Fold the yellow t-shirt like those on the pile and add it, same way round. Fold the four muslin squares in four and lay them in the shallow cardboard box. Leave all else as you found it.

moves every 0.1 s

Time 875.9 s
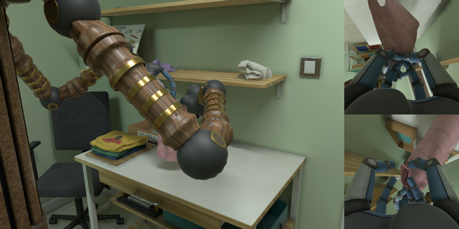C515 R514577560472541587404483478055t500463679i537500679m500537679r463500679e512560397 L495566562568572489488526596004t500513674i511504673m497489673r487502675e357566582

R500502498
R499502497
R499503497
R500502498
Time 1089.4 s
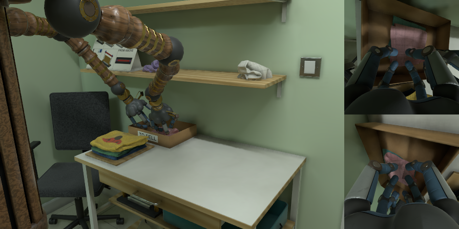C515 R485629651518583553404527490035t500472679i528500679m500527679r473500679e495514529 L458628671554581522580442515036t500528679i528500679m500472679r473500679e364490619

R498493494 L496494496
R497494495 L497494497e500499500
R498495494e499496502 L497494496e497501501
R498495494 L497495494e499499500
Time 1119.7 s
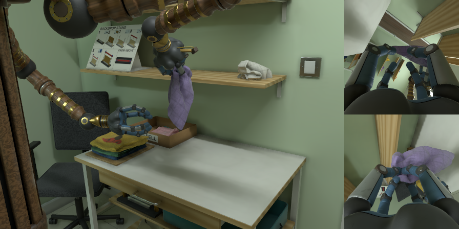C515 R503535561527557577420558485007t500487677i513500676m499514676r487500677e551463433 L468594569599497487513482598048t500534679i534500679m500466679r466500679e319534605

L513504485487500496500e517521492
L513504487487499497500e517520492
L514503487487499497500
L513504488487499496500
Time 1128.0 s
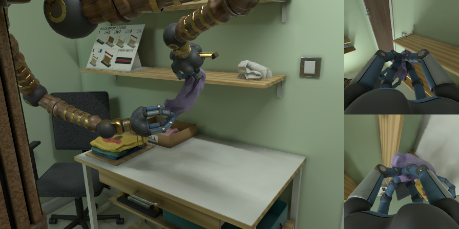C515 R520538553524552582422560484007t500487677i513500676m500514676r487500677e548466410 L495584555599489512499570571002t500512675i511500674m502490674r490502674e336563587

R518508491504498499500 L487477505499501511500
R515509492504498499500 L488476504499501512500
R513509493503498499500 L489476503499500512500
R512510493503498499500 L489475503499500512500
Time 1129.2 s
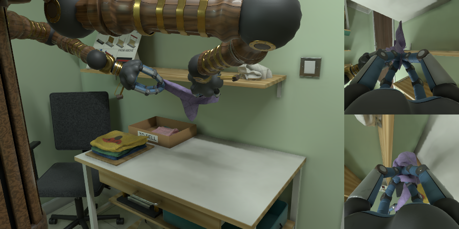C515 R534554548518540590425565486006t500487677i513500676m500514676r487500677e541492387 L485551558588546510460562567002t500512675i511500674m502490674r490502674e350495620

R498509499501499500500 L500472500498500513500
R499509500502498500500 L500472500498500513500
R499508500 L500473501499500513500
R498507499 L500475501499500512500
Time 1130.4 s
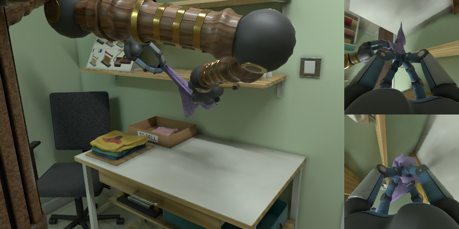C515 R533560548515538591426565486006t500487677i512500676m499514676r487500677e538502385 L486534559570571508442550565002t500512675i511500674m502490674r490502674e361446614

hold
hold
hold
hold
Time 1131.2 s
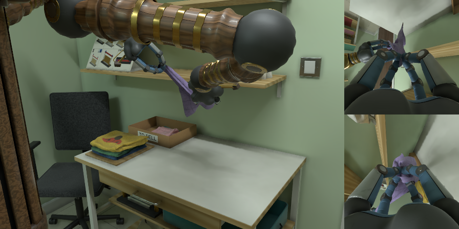C515 R533560548515538591426565486006t500487677i512500676m499514676r487500677e538502385 L486534559570571508442550565002t500512675i511500674m502490674r490502674e361446614

hold
hold
R498499500t500519487i474500482m501472481r529500480
R496499501t500511493i485500490m501483489r518500489
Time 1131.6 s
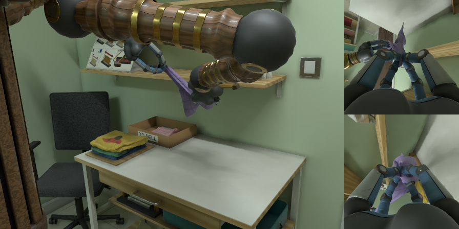C515 R533560548515538591426565486007t500487677i513500676m499514677r487500677e538502385 L486534559570571508442550565002t500512675i511500674m502490674r490502674e361446614

R495498502t500498499i500500499m501498498r502500498
R493498503t500493502i507500503m501506502r494500502
R493498503t500490502i511500503m501510503r490500502
R494498501i510500503
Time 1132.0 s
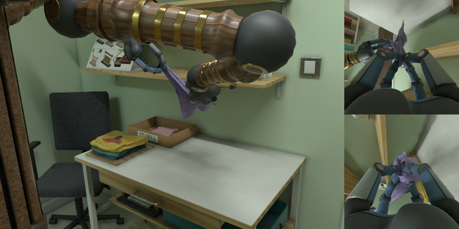C515 R530559549516538591426566486022t500479679i521500678m499520679r480500678e539503387 L486534559570571508442550565002t500512675i511500674m502490674r490502674e361447614

R495498500499499500500t500493500i508500501m501511501r492500501
R496499499498499500500t500498500i502500501m501507501r497500501
R497499498497499500500t500496500i504500500m500505500r495500500
R498499498497499500500m500501500r497500500
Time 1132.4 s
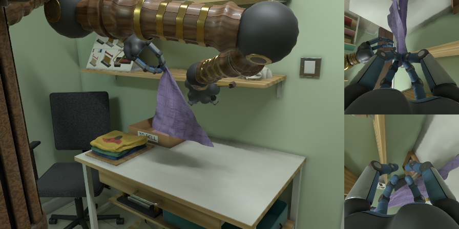C515 R530559548514541590426565482035t500474679i526500679m500529679r474500679e540498388 L486534559570571508442550565002t500512675i511500674m502490674r490502674e361447614

R499500498497498501500t500495500i505500500m500502500r495500500
R499501497496498501500t500498500i502500500m500501500r498500500
R499501496496499500500t500496500i505500500m500504500r495500500
R498502496497498500500t500498500i502500500m500502500r498500500
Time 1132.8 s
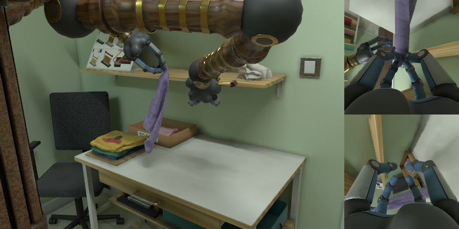C515 R530560547512546588426563477042t500469679i531500679m500531679r469500679e542490390 L486534559570571508442550565002t500512675i511500674m502490674r490502674e361447614

R500504491498497500500t500497500i504500500m500503500r496500500
R503507485499495500500t500498500r498500500
R506510479500494500500t500498500m500502500r498500500
R508513476500494500500t500498500i502500500m500502500r498500500
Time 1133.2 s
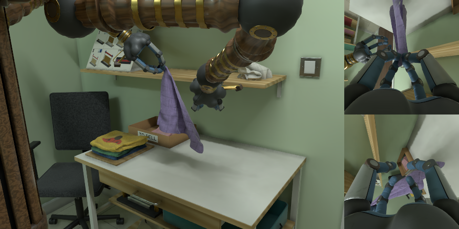C515 R532565540505547588428563471047t500467679i533500679m500533679r467500679e540487385 L486534559570571508442550565002t500512675i511500674m502490674r490502674e361447614

R507515475500494500500
R505515476500495500500
R502515478501494500500
R501516481503494500500
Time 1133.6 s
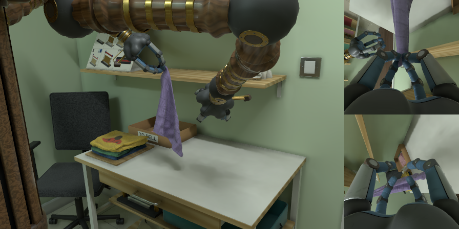C515 R534572530497545589431563466049t500466679i535500679m500534679r465500679e535490376 L486534559570571508442550565002t500512675i511500674m502490674r490502674e360447614

R499517482504494500500
R498518482504494501500
R498519483504495501500
R498520484504495500500
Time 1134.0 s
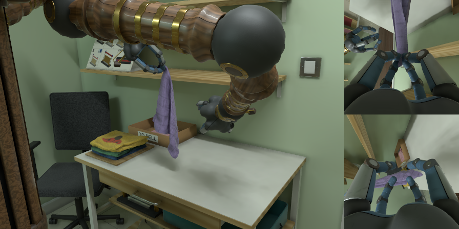C515 R534580522489539591433565464049t500466679i535500679m500534679r465500679e527501368 L486534559570571508442550565002t500512675i511500674m502490674r490502674e360447614

R496519486504495500500
R496516489504495500500
R496512492503496500500
R497508495
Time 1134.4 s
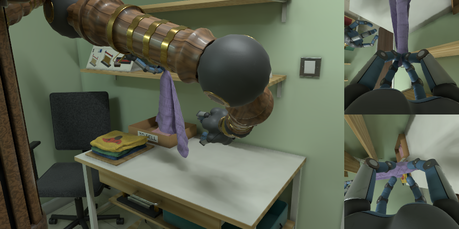C515 R533587517483534592435567464049t500466679i535500679m500534679r465500679e522511364 L486534559570571508442550565002t500512675i511500674m502490674r490502674e360447614

R498504497500499500500
hold
hold
hold
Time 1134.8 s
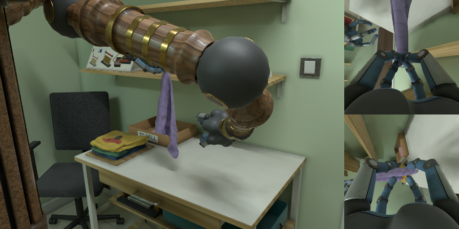C515 R533588517483534592435567463049t500466679i535500679m500534679r465500679e521512364 L486534559570571508442550565002t500512675i511500674m502490674r490502674e360447614

hold
hold
R498498501
hold
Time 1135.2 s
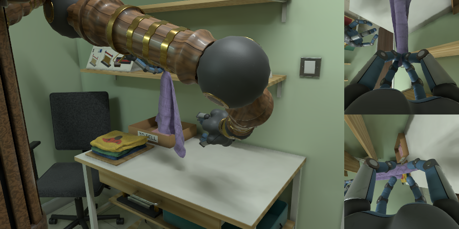C515 R533588517483534592435567463049t500466679i535500679m500534679r465500679e521512364 L486534559570571508442550565002t500512675i511500674m502490674r490502674e360447614

R498499500
hold
hold
hold
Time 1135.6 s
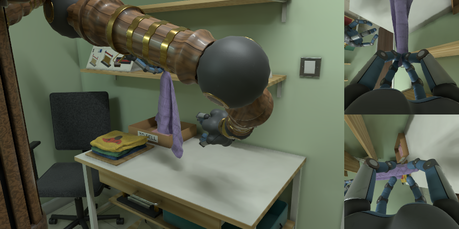C515 R533588517483534592435567463049t500466679i535500679m500534679r465500679e521512364 L486534559570571508442550565002t500512675i511500674m502490674r490502674e360447614

hold
hold
hold
hold
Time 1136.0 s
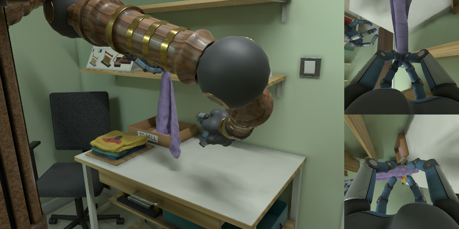C515 R533588517483534592435567463049t500466679i535500679m500534679r465500679e521512364 L486534559570571508442550565002t500512675i511500674m502490674r490502674e360447614

hold
hold
hold
hold
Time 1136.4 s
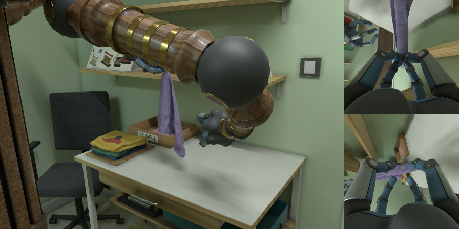C515 R533588517483534592435567463049t500466679i535500679m500534679r465500679e521512364 L486534559570571508442550565002t500512675i511500674m502490674r490502674e360447614

hold
hold
hold
hold
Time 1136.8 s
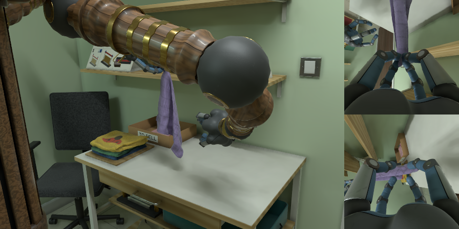C515 R533588517483534592435567463049t500466679i535500679m500534679r465500679e521512364 L486534559570571508442550565002t500512675i511500674m502490674r490502674e360447614

hold
hold
hold
hold
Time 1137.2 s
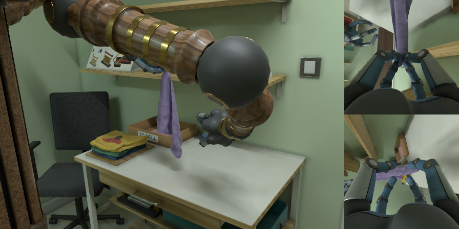C515 R533588517483534592435567463049t500466679i535500679m500534679r465500679e521512364 L486534559570571508442550565002t500512675i511500674m502490674r490502674e360447614

hold
hold
hold
hold
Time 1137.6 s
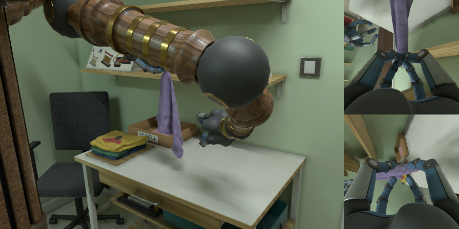C515 R533588517483534592435567463049t500466679i535500679m500534679r465500679e521512364 L486534559570571508442550565002t500512675i511500674m502490674r490502674e360447614

hold
hold
hold
hold
